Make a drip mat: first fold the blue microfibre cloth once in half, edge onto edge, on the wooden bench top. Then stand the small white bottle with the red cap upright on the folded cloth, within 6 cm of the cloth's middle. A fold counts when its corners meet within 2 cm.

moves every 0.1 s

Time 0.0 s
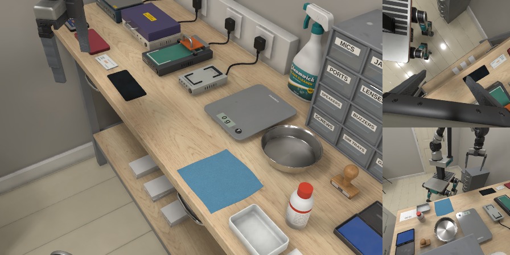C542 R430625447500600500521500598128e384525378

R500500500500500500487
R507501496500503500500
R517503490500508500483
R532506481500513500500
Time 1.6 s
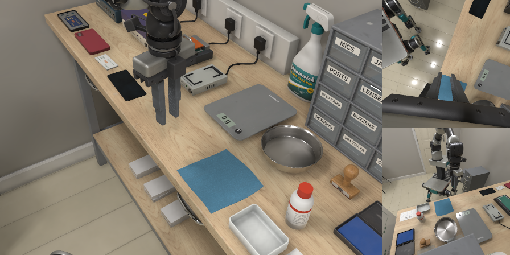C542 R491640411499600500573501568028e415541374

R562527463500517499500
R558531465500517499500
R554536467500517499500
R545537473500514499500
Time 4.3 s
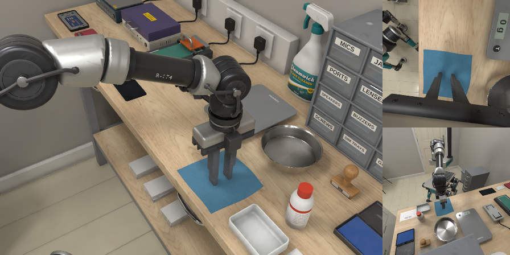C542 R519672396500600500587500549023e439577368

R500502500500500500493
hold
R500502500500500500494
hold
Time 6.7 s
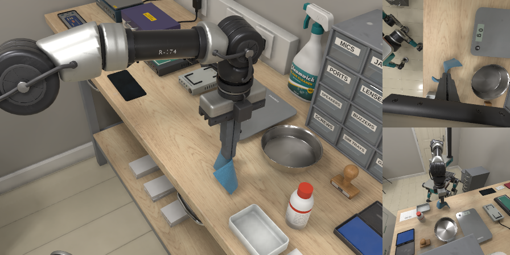C542 R522652397500600500588500548002e440578366

R501500500
hold
hold
hold
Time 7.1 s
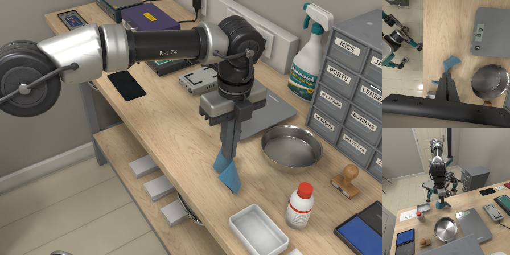C542 R523652397500600500588500548002e440578366

hold
hold
hold
hold
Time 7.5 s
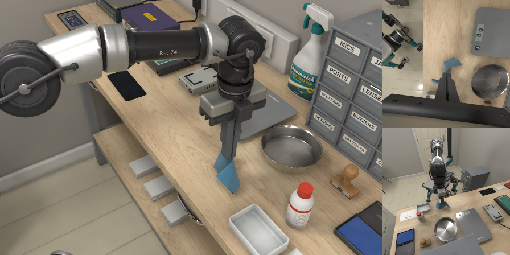C542 R523652397500600500588500548002e440578366

hold
R496507499
R492514497
R488519495
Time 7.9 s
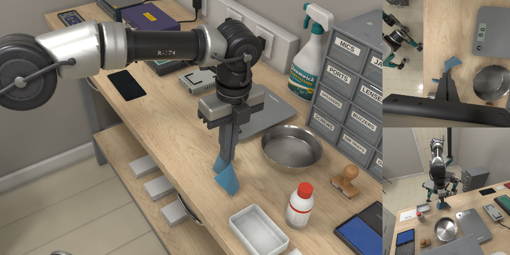C542 R522654397500600500588500548002e439576366

R485521494
R482521493
R480520492
R479519491e488477507
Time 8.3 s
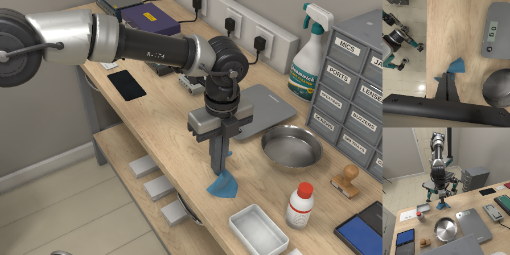C542 R516661394500600500588500548002e436567368

R478518491
R478517490
R478516491
R478514491
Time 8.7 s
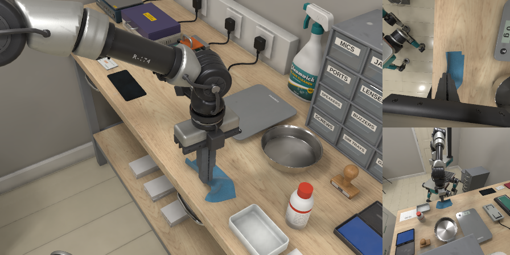C542 R509667391501600500588500548002e432560370

R480512492
R486508494
R492504497
R497502499
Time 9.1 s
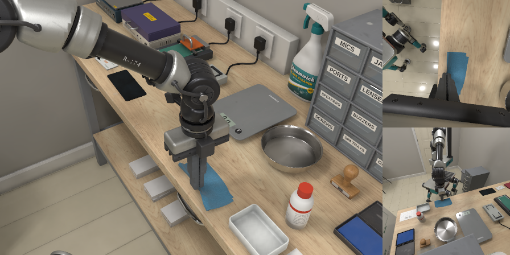C542 R505669390501600500588500548002e430556370

hold
hold
R500500500500500501522
R500500500
hold
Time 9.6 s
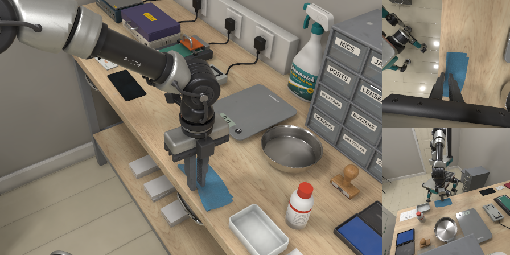C542 R505669390500600500588500548014e430557370

hold
R500499500500498499500
R502492499498493496500
R506483498496486493500
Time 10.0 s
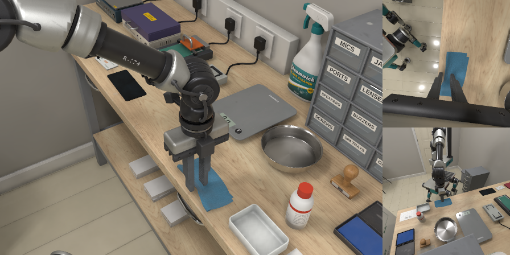C542 R505668389502600499586499551024e429556370

R513472494495481491500
R521464491494478490507
R530461486493477490500
R538461484493477490510
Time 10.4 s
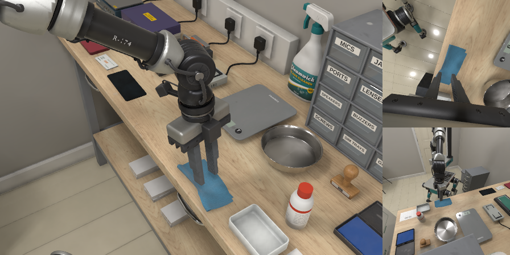C542 R510659387512599495573495568031e426550369

R545463481493477490500
R548467479494478490509
R550471479494478489500
R552474479494477489509
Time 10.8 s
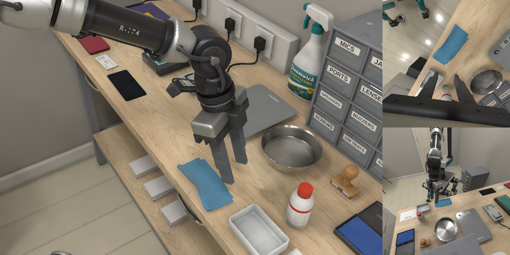C542 R527647380526596493551493586058e428549365

R553477479493477489500
R554479478493477489509
R555482478493477489500
R555485479494477489509
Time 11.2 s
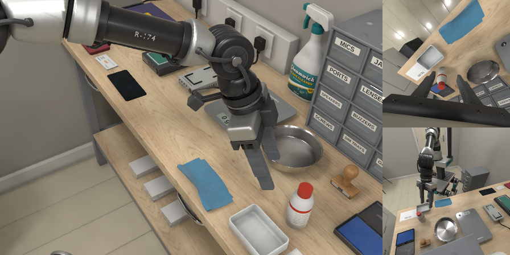C542 R544641374538592494526495596076e433553360

R554490479494478489500
R549494481494479489500
R540498484495484492500
R530501488497490495500
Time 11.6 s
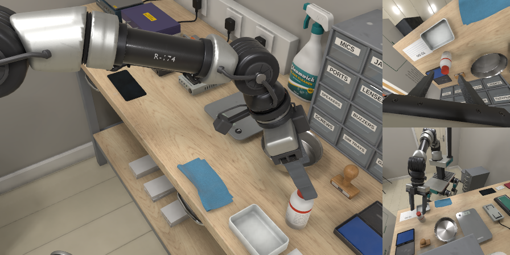C542 R559639368548588498505500600077e439560353

R518502493499495497500
R509502497
hold
hold
